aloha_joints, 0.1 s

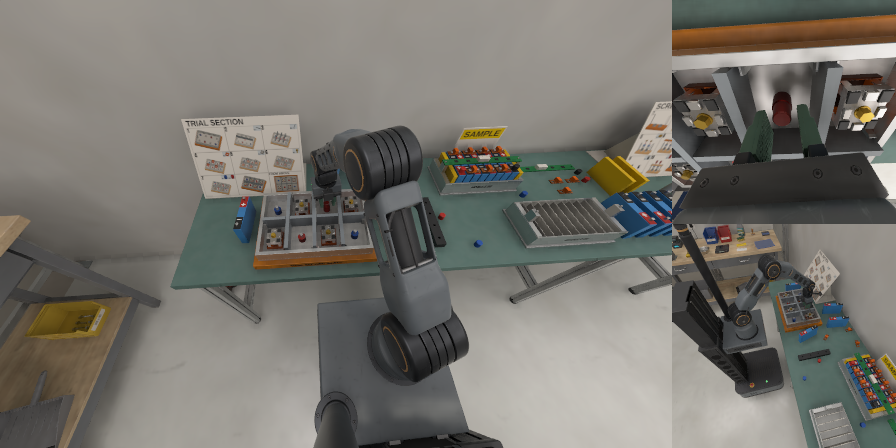R joints -17 40 93 -1 46 11, 542 147 91, 2 0 -100, 11 -99 0, 32. Torso joints 522. Base. Head -5 56. Camera 11 160 718, 56 -5 -83, -9 -100 0
[-0.298, 0.701, 1.619, -0.011, 0.805, 0.192, 0.34, 0.522, 0.000, 0.000, 0.000, -0.088, 0.972]

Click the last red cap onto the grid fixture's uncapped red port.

[-0.235, 0.615, 1.662, -0.005, 0.851, 0.029, 0.40, 0.522, 0.000, 0.000, 0.000, -0.089, 0.970]
